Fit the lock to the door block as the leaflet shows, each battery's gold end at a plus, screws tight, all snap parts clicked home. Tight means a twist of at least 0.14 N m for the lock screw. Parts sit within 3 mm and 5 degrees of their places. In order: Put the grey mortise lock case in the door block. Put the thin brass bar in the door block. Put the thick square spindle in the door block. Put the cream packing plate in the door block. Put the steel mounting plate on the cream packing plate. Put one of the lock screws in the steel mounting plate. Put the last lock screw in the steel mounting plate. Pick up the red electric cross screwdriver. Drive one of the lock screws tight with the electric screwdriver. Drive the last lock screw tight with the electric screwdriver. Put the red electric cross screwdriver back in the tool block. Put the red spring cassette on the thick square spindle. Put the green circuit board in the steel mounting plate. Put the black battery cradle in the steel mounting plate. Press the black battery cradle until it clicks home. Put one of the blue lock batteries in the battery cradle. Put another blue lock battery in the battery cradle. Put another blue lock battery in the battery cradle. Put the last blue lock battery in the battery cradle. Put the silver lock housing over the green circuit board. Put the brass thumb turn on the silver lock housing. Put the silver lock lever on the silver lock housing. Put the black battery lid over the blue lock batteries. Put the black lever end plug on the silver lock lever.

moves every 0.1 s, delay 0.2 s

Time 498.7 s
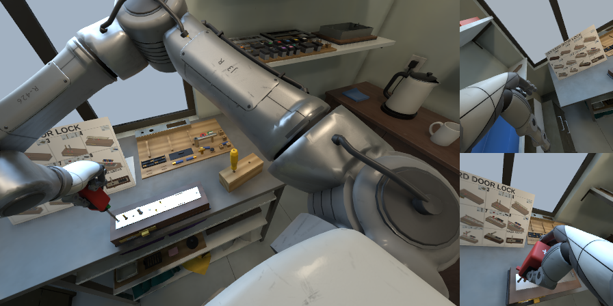C546 R412606313481598500509502600035t514523634i526575635m507575635r488546560e478517335 L350549216500600500563500422104t509510633i525388635m507387635r489387631e385553130 E461546

Rt503547480
Rt503547480
R502504500t503547480
Rt503547480
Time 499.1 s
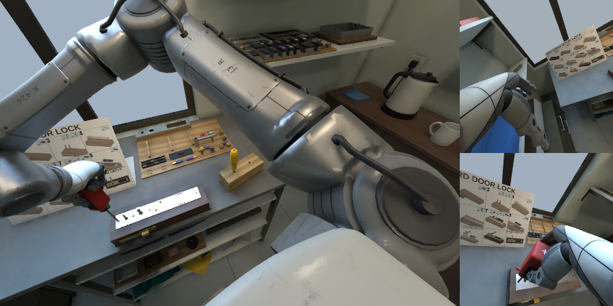C546 R412606313481598500509502600035t514523634i526575635m507575635r488546560e478517335 L350549216500600500563500422104t509510633i525388635m507387635r489387631e385553130 E461546

R502503500t503547480
Rt503547480
Rt503547480
R501503500t503547480
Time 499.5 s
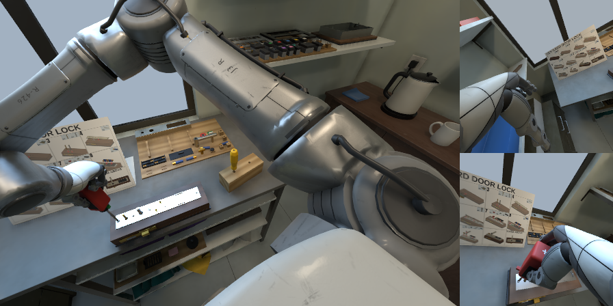C546 R412607313481598500509502600035t514523634i526575635m507575635r488546560e478517335 L350549216500600500563500422104t509510633i525388635m507387635r489387631e385553130 E461546

Rt503547480
Rt503547480
R502504500t503547480
Rt503547480
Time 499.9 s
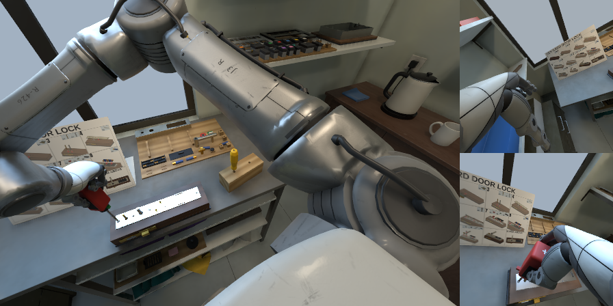C546 R412607313481598500509502600035t514523634i526575635m507575635r488546560e478518335 L350549216500600500563500422104t509510633i525388635m507387635r489387631e385553130 E461546

R502503500t503547480
Rt503547480
Rt503547480
R501503500t503547480
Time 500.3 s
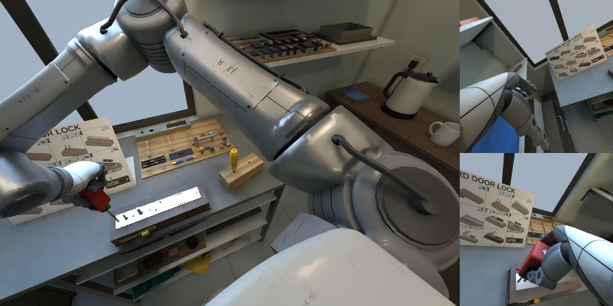C546 R412607313481598500509502600035t514523634i526575635m507575635r488546560e478518335 L350549216500600500563500422104t509510633i525388635m507387635r489387631e385553130 E461546

Rt502547480
Rt502547480
R502504500t502547480
Rt502547480
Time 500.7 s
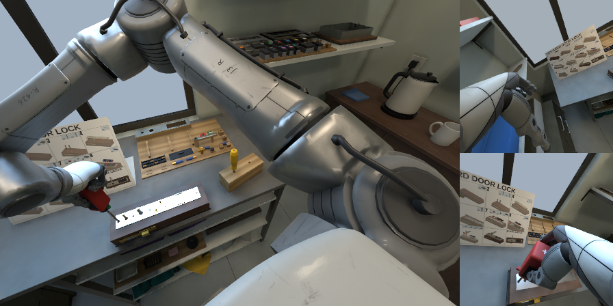C546 R412607313481598500509502600035t514523634i526575635m507575635r488546560e478518335 L350549216500600500563500422104t509510633i525388635m507387635r489387631e385553130 E461546

Rt502547480
Rt502547480
Rt502547480
Rt502547480
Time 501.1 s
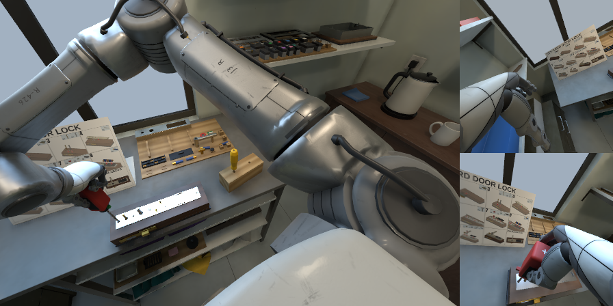C546 R412607313481598500507502600035t514523634i527574635m508576635r488546560e478518335 L350549216500600500563500422104t509510633i525388635m507387635r489387631e385553130 E461546

R501503501t502547480
Rt502547480
Rt503547480
Rt503547480
Rt503547480
R502503500t503547480
Rt503547480
Rt503547480
Rt503547480
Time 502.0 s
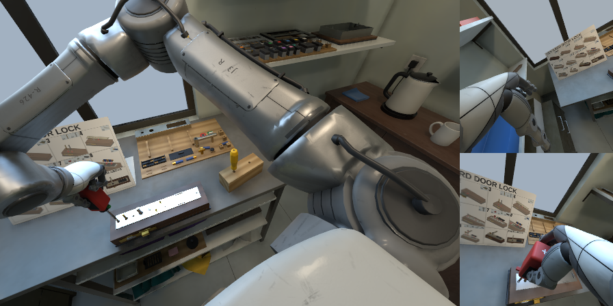C546 R412607313481598500507502600035t514523634i527574635m508575635r488546560e478518335 L350549216500600500563500422104t509510633i525388635m507387635r489387631e385553130 E461546

Rt503547480
R501503501500503500500t503547480
R501503501500504500500t503547480
Rt503547480
Rt503547480
Rt503547480
Rt503547480
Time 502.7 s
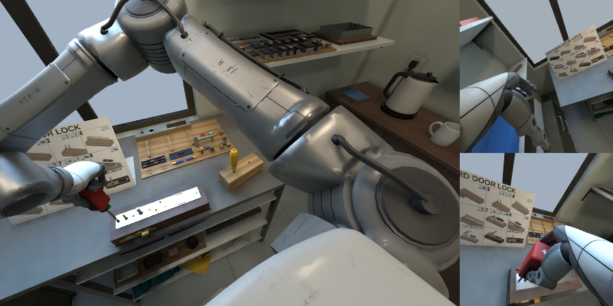C546 R411607313481598500508502600035t514523634i527574635m508575635r488546560e478518335 L350549216500600500563500422104t509510633i525388635m507387635r489387631e385553130 E461546

Rt503547480
Rt503547480
Rt503547480
Rt503547480
Rt503547480
R502504500t503547480
Rt503547479
R502503500t503547480
Rt503547480
Rt503547480
Rt504547480
Rt504547479
Rt504547479
Rt504547479
Rt504547480
Rt504547480
Rt504547480
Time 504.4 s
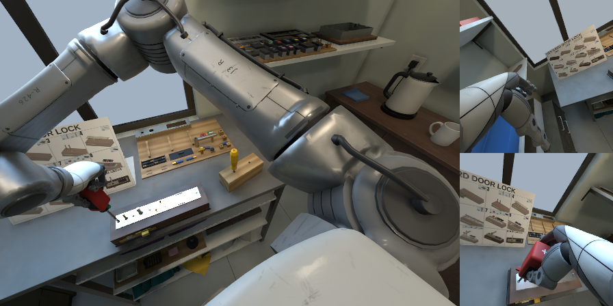C546 R412607313481598500509502600035t514523634i527574635m508575635r488546560e478518335 L350549216500600500563500422104t509510633i525388635m507387635r489387631e385553130 E461546

Rt504547480
Rt504547480
R502504500t504547480
Rt504547480
Rt504547480
R501503500t504547480
Rt504547480
Rt504547480
Rt504547480
Rt504547480
Rt504547480
Rt504547479
Rt504547479
Rt504547480
R502504500t504547480
Rt504547480
R502503500t504547480
Rt504547479
Rt504547479
Rt504547479
Rt504547480
Rt504547480
Rt504547480
Rt505547479
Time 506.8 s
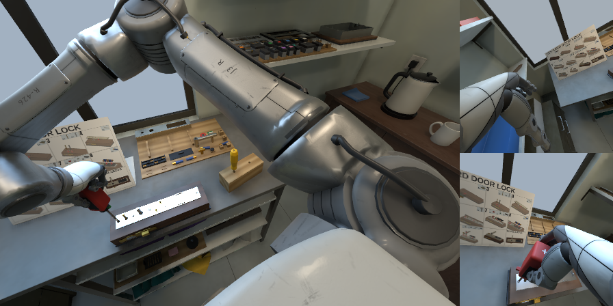C546 R412607313481598500509502600035t514523633i526574635m508575635r488546560e478518335 L350549216500600500563500422104t509510633i525388635m507387635r489387631e385553130 E461546

Rt505547479
R501504500t505547479
Rt505547480
Rt505547480
R502503500t505547480
Rt505547479
Rt505547479
Rt505547480
R501504500t505547480
Rt505547480
R502503500t505547479
Rt505547479
Rt505547480
Rt505547480
R501504500t505547480
Rt505547480
Rt505547479
Rt505547480
Rt505547480
Rt505547480
R502503500t505547480
Rt505547480
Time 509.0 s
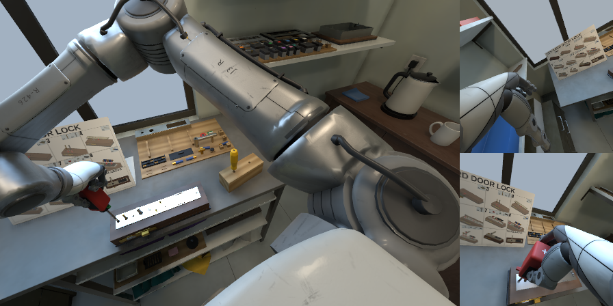C546 R412607313481598500509502600035t514523634i526574635m508575635r488546560e478518335 L350549216500600500563500422104t509510633i525388635m507387635r489387631e385553130 E461546

Rt505547480
Rt505547480
R502504500t505547480
Rt505547480
Rt505547480
R501503500t505547480
Rt505547480
Rt505547480
R502504500t505547480
Rt505547480
Rt505547480
R501503500t505547480
Rt505547480
Rt505547480
Rt505547480
Rt505547480
Rt505547480
R502502500t505547480
R502500500501499500500t505547480
R502499500501498500500t505547480
R502498500500498500500t505547480
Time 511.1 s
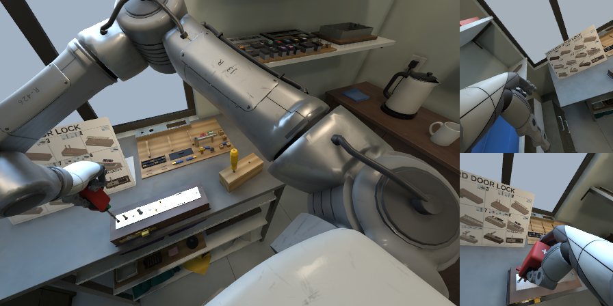C546 R412607313481598500508502600035t514523634i526574635m507575635r488546560e478518335 L350549216500600500563500422104t509510633i525388635m507387635r489387631e385553129 E461546

R502497500500498500500t505547480
R501497500500498500500t505547480
R501496500500498500500t505547480
R501495500500498500500t505547480
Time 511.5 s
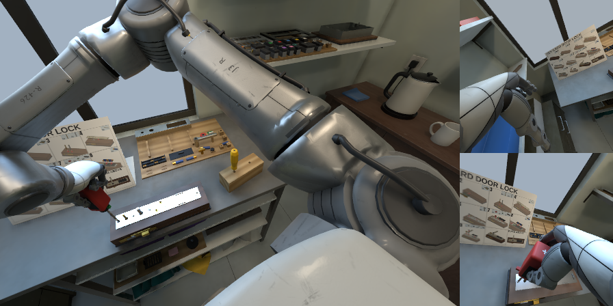C546 R412607313481598499504502600035t514523634i526575635m507575635r488546560e479517335 L350549216500600500563500422104t509510633i525388635m507387635r489387631e385553129 E461546

R502495500500498500500t505547480
R502495499500498500500t505547480
R502494499500498500500t505547480
R502492500500498500500t505547480
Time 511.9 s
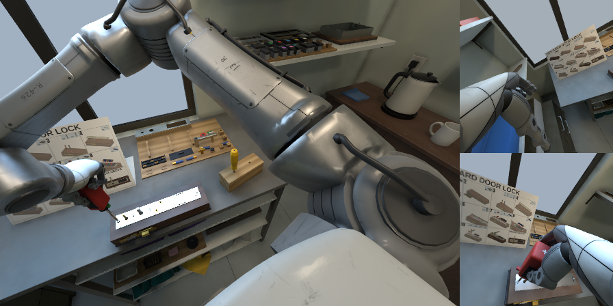C546 R412606313482598498501502600035t514523634i526575635m507575635r488546560e480516336 L350549216500600500563500422104t509510633i525388635m507387635r489387631e385553129 E461546

R502493500t505547480
Rt505547480
Rt505547480
Rt505547480
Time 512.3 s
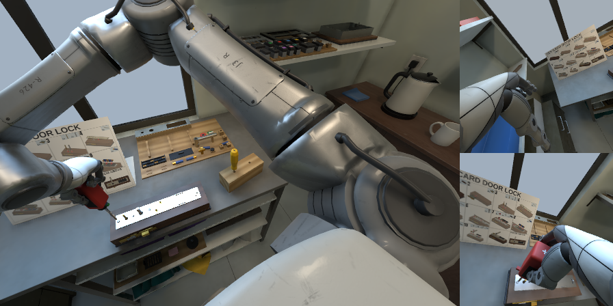C546 R412604313482598498500502600035t514523634i526575635m507575635r488546560e481515336 L350549216500600500563500422104t509510633i525388635m507387635r489387631e385553129 E461546

Rt505547480
R502499500501505501500t505547480
R502500499501511501500t505547480
R502502498501510501500t505547480
R501503499t505547480
R502503500500501500500t505547480
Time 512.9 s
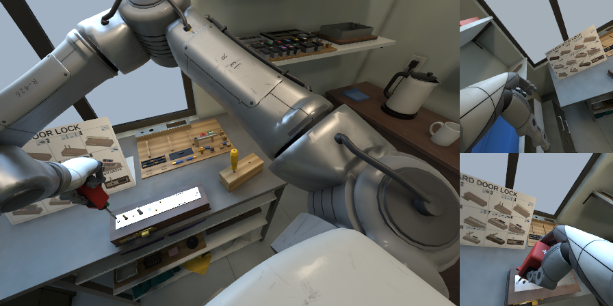C546 R412604313481598501509501600035t514523634i526575635m507575635r488546560e478516334 L350549216500600500563500422104t509510633i525388635m507387635r489387631e385553129 E461546

R502503500t505547480
R502502500t505547480
R502502499t505547480
Rt505547480
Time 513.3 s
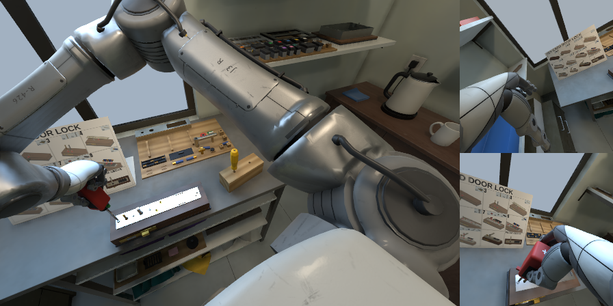C546 R412606313481598501511501599035t514523634i526575635m507575635r488546560e478517334 L350549216500600500563500422104t509510633i525388635m507387635r489387631e385553129 E461546

Rt504547480
Rt504547480
Rt504547480
Rt504547480
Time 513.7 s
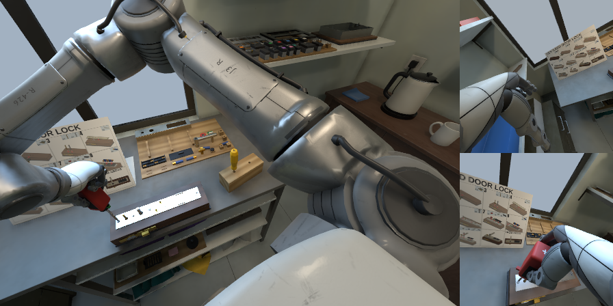C546 R412606313481598502511501599035t514523634i526575635m507575635r488546560e477518334 L350549216500600500563500422104t509510633i525388635m507387635r489387631e385553130 E461546

R501500500t504547480
Rt504547480
R501501500t504547480
R502502500t504547480
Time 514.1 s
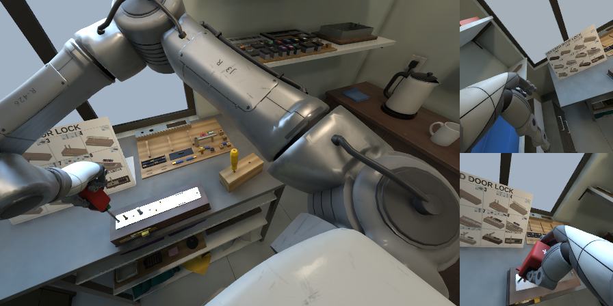C546 R412607313481598501511501599035t514523634i526575635m507575635r488546560e478518334 L350549216500600500563500422104t509510633i525388635m507387635r489387631e385553129 E461546

R502502500t504547480
R501502500t504547480
Rt504547480
R501503500t504547480
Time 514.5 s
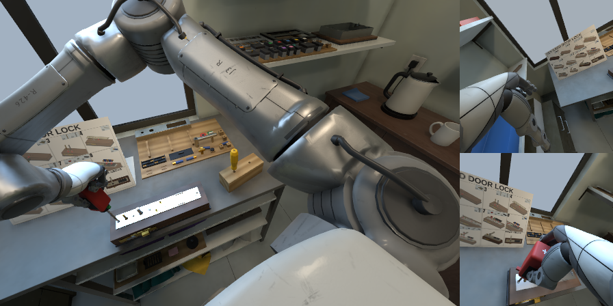C546 R412607313481598501511501599035t514523634i526575635m507575635r488546560e477518334 L350549216500600500563500422104t509510633i525388635m507387635r489387631e385553129 E461546

Rt504547480
Rt504547480
Rt504547480
Rt504547480
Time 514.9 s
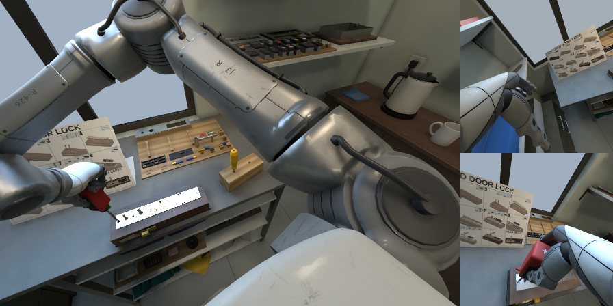C546 R412607313481598501510501599035t514523633i526574635m507575635r488546560e477518334 L350549216500600500563500422104t509510633i525388635m507387635r489387631e385553130 E461546

Rt504547480
Rt504547480
Rt504547480
Rt504547480
